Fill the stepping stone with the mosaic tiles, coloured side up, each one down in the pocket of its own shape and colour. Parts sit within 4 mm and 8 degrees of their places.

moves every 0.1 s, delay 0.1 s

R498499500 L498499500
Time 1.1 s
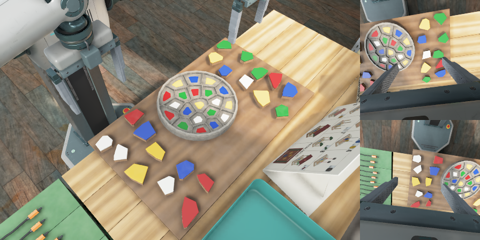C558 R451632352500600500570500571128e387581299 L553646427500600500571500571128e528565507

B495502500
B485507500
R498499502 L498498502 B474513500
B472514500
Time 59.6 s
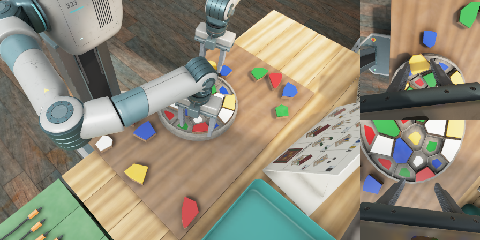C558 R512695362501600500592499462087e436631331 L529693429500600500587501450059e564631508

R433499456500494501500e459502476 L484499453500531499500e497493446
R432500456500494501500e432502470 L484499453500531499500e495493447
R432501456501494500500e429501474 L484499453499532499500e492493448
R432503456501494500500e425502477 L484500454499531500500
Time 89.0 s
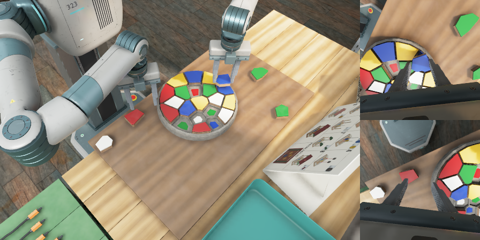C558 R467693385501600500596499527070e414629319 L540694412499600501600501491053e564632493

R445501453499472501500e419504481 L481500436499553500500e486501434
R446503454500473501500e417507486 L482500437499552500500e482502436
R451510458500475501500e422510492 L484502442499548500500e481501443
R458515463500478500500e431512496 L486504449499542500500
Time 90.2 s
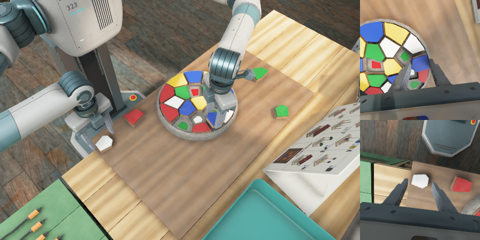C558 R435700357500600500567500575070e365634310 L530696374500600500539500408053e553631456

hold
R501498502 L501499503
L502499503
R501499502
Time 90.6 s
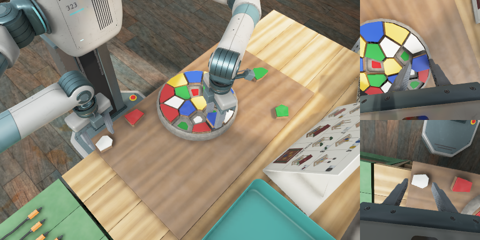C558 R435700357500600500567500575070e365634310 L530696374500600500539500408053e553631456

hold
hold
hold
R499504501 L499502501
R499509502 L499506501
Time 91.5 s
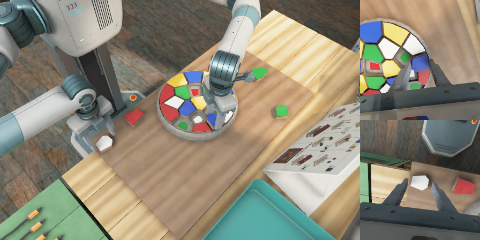C558 R435705357500600500567500575070e365637310 L530699375500600500539501408053e553633456

R500508501 L500507501
R500503501500500500460 L500503501500500500510
R500500501500500500460 L500500501500500500504
R500499501500500500460
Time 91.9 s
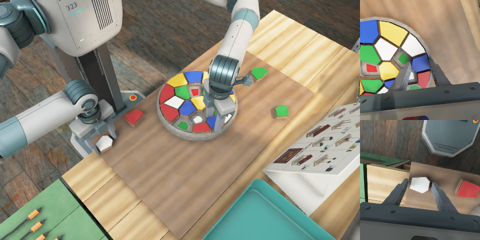C558 R436709357500600500567500575070e365640311 L530702374500600500539500408058e553635456

R500499501500500500490
R500498501500500500490
R500493501500500500490 L499496502
R500487502 L499492502
R504477503 L499486502
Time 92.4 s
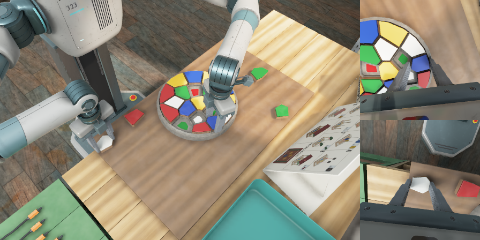C558 R436709357500600500567500575053e365640311 L530702374500600501539501408057e553635456

R510470505 L501483501499500500509
R524466508500502500500 L504483502
R538467511500504500500e547480499 L510486503
R553475516500505500500e562484503 L523491507500498500500
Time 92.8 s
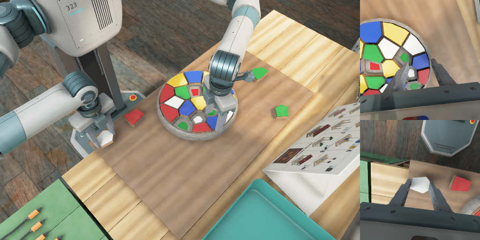C558 R439700358500600500567500574053e369635310 L530698375500600500539500408066e554633457

R562483519500506500500e570489506 L537495510500497500500
R567492520499506499500e573494511 L550499514500496500500
R569496520499507499500 L559499515500495500500
R569499520499507499500 L563499516500495500500
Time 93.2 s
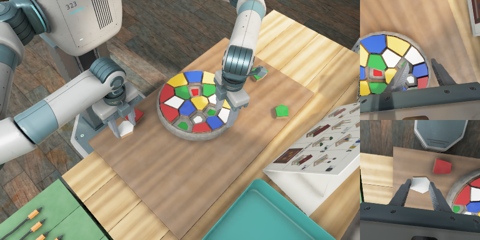C558 R458693364499600500572500570053e392630312 L541695377500600500541500409066e556631461

R569499520500507499500 L564498516500494499500e506500515
R569499520500506499500 L564498517500495499500
R569499520500506499500 L564499517500495499500
R569500520500506499500 L565500516500495499500
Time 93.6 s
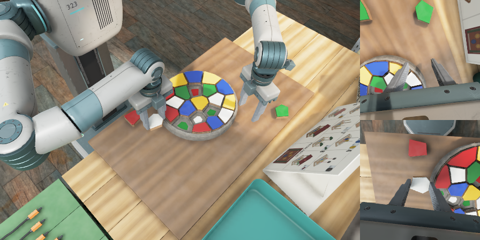C558 R482693371499600500577501563053e415629319 L563695382499600500547500412066e558631467

R567501519500507499500e538502522 L564502516500494499500e500499499
R561503517499506498500e548502532 L558506514499495499500
R553505514499505499500 L549509512499496499500
R539505511499504499500 L535510508500497499500
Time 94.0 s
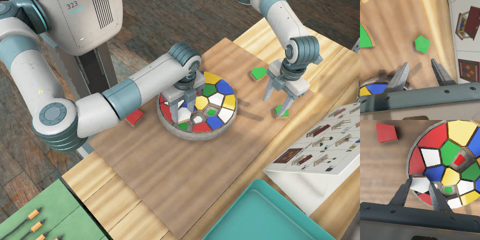C558 R506694377499600501582500557053e435629330 L586697388499600500553501415066e558631469

R524505506 L522509505
R511503502 L510505502
hold
hold
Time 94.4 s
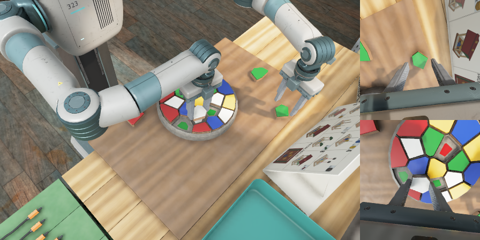C558 R517696380500600500584500554053e443630337 L596700390499600500555501416066e558633467

R498499500
hold
hold
hold
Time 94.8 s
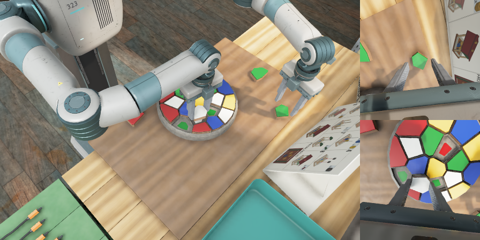C558 R517696380500600500584500555053e443631337 L596700391500600500555500416066e558633467

R498499499 L497498500
R497499498 L496498499
hold
hold
hold
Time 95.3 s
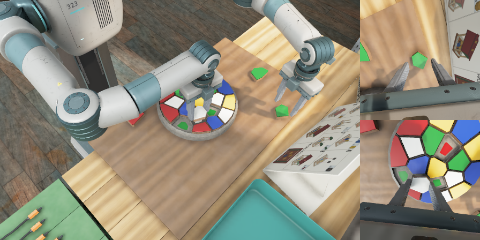C558 R517696380500600500584500554053e443631337 L596700390500600500555500416066e558633467

hold
R499502501500501500500 L499503501
R499506500 L499507501
R499511500 L499513501
R499513500 L499516501
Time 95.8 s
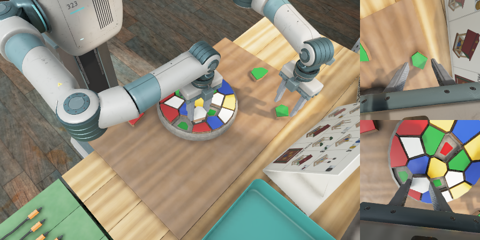C558 R517697380500600500584500554053e443631337 L596701390500600500555500416066e558634467

R498513500 L499516501
R499511500 L499511500
R499507500 L498505500
R499503500500500500510 L498501500500500499460
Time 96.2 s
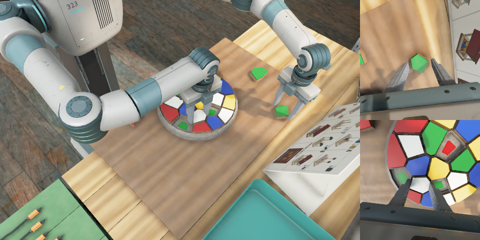C558 R517702380500600500584500554053e443634337 L596707390500600500555500416066e558637467

R498500500500500500505 L498500501500500499460
L498499501500500500460
L499499501500500500490
L499498501500500500490
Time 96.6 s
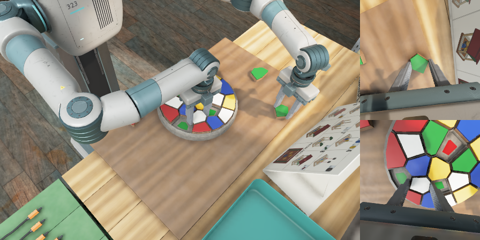C558 R517703380500600500584500554058e443635337 L596707390500600500555500416051e558637467

R499495501 L498494501500500500490
R499492501 L498487501
R499486501 L495477500500496500500
R498483500500500500518 L491469500500491499500
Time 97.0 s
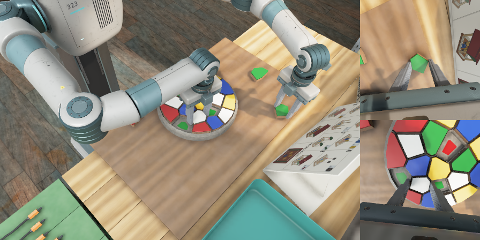C558 R517702380500600500584500554058e443634337 L596706390500600500555500416050e558637467

R495483500e501494500 L481465499500480499500e501483504
R491485500e496493497 L472467500500470500500e502485508
R482491501500499500500 L462475499500459500500e502487509
R475495502500498499500 L457484499500453501500
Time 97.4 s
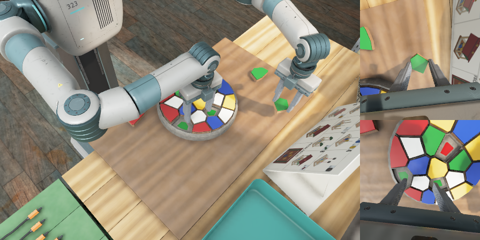C558 R516697380500600500584500554076e443631336 L591696390501600500570499429050e559631470

R466498503500497500500 L454491499500449501500
R459498503500497500500 L453496499500447501500
R455499504500496500500 L452498499500446501500
R453499504500496500500 L452499499500446501500e500502499
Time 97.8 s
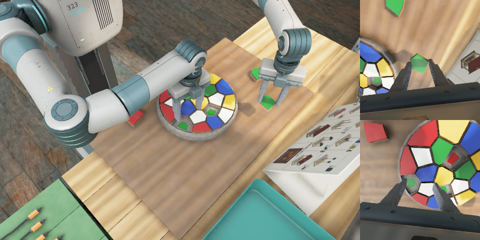C558 R506695381500600500583500556076e437631331 L576692390501600499598499479050e560629474

R453500504500496500500 L451498499500446501500e499499496
R453499504500496501500 L451499499501446501500
R453500504500496501500 L451499499500445501500
R453498503501496501500e473498485 L452499499500445500500
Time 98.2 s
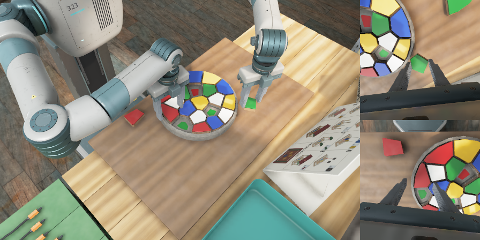C558 R490696382501600499580500560076e427632325 L560692389501600500591500542050e560629475

R452500504501496501500 L452499499500445500500
R452501504501496501500 L451499499500444500500
R453505504500497501500 L453502500500446501500
R458508503500497501500 L457504499500451501500
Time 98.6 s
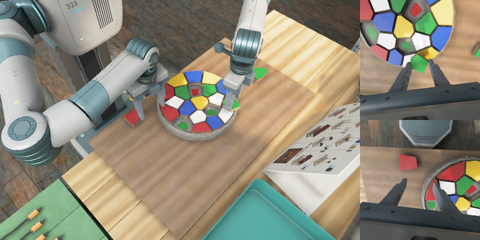C558 R474696383501600500577500564076e417631320 L544692389501600500547500588050e559628472

R466511503 L466505500500460501500
R476511503500498500500 L476505500500472500500
R486509502 L486503500500483500500
L493501501
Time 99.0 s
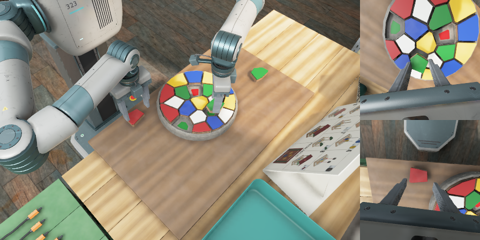C558 R462699384500600500575500566076e410634317 L531694388500600500498500600050e558630469

L497500501
hold
R499499501
hold
hold
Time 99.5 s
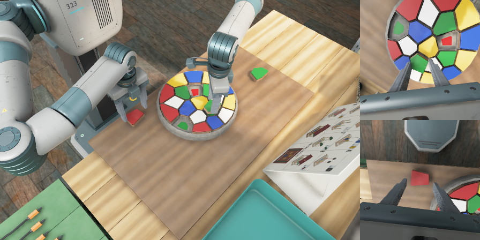C558 R460700384500600500575500566076e409635317 L530695388500600500491500600050e558630468

hold
R500499502 L500499502
L501499502
hold
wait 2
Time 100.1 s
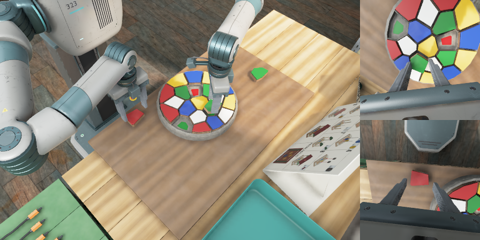C558 R460700384500600500575500566076e410635317 L530695388500600500491500600050e558630468

R500504500500499500500 L498502500
R500509500 L497505499
R499515500 L497509499
R499517500 L498511500
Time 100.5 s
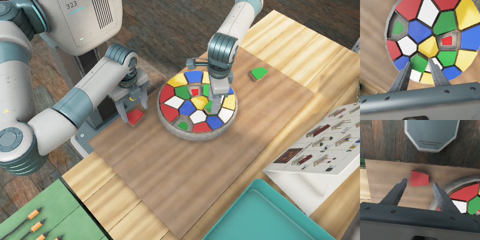C558 R461702384500600500574500567076e410636317 L530696388500600500491500600050e558631468

R499515500 L499511501
R499512501 L499509501
hold
R499503501500500500460 L499502501500500500510
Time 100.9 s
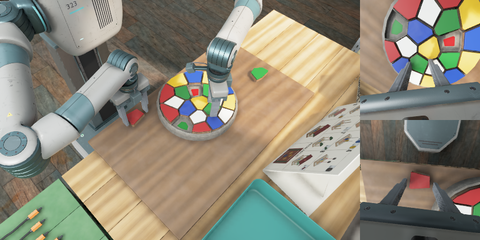C558 R461707384500600500574500567076e409640317 L530700388500600500491500600050e558633468

R499500501500500500460 L499500501500500500504
R499500501500500500460
R499500501500500500490
R499499501500500500490
R499494501500500500490 L499496500
R499487501 L500492501
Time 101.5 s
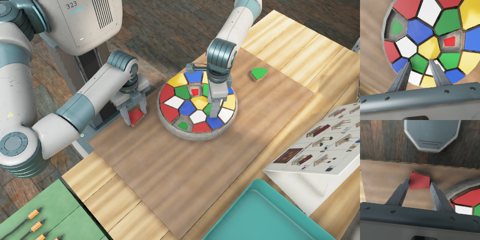C558 R461708384500600500574500567061e409640317 L530700388500600500491500600054e558634468

R502477502500503500500 L502486503500499500500
R507470504500509500500 L506483507500498500512
R516466508500520500500e518475506 L514483516500494500500
R525467513500530500500e527474511 L523485524500490500500e504497513
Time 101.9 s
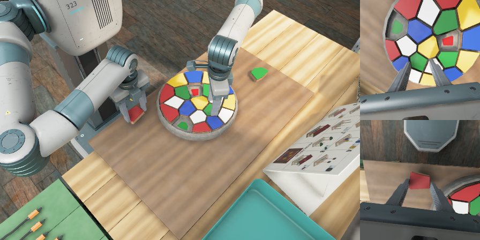C558 R461702384500600500577500564061e410636317 L530697389500600500490500600060e558632469

R534474518500541500500e535479516 L533490534500486500500e511495539
R540483522500549500500e540486520 L539495539499484500500
R543492523500553500500 L542499543499483500500
R545496523500555499500 L542499543500483500500
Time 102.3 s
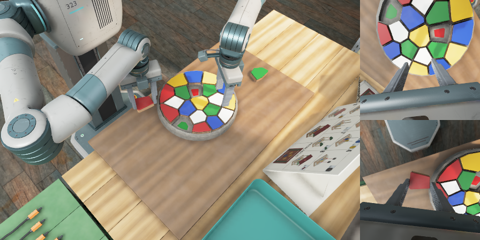C558 R472693389500600500597500526061e421628322 L540693399500600500476500597066e562630481

R545497523500555499500 L542498543500482500500e505498545
R544499522500556499500 L542499543500482500500
R544499523500556499500 L542499543500482500500
R544499522499556499500 L542499543500482500500
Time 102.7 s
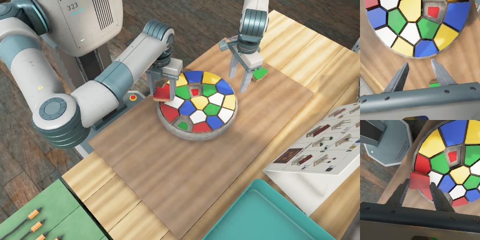C558 R487692397499600500592501462061e436627331 L555693413500600499457500590066e564630498

R544499522499555499500 L542500542501482499500
R543501521500554499500 L541503541501483499500
R539503520500550499500 L538509538501484499500e497503532
R534506517500543499500 L533514533500487500500
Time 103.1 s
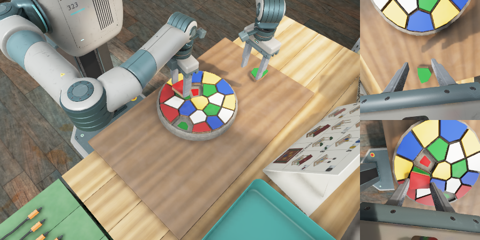C558 R501692404499600500556500417061e448626341 L568694426500600500440500580066e563631513

R524506513500531499500 L523516524500490500500
R515506508500520499500 L514515515500494500500
R506503503500510499500 L505509507500497499500
hold
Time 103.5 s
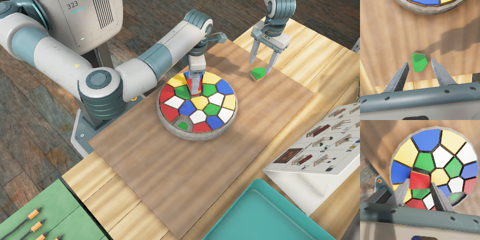C558 R513695410499600500509500400061e455626349 L580699438499600500428500570066e562633521

R499499500500501499500 L499500501
hold
hold
hold
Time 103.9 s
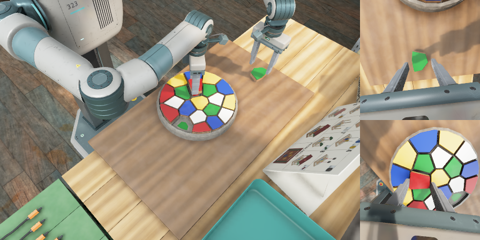C558 R514695411500600500505500400061e455627349 L581700438500600500428500569066e562633522

hold
L498498499
R497498499
L498498499
hold
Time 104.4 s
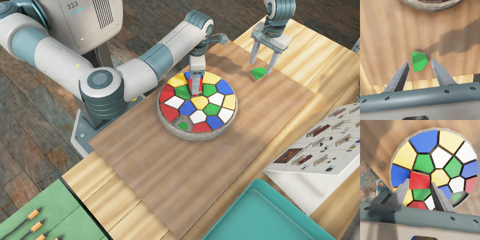C558 R514695411500600500505500400061e455626349 L581700438500600500428500569066e562633522

R499499500
hold
L498499500
R498500500 L498501500
R498503500 L499505501
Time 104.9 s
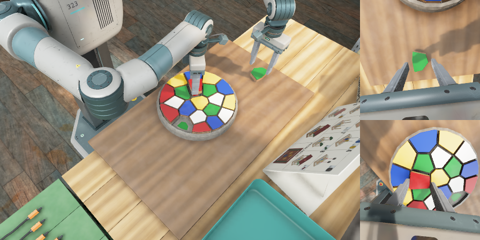C558 R514695410500600500505500400061e455626349 L580700438500600500428500569066e562633521

R498506500 L499510502500499500500
R498509500 L499515501
R498510500 L499516500
R498510501 L499513500
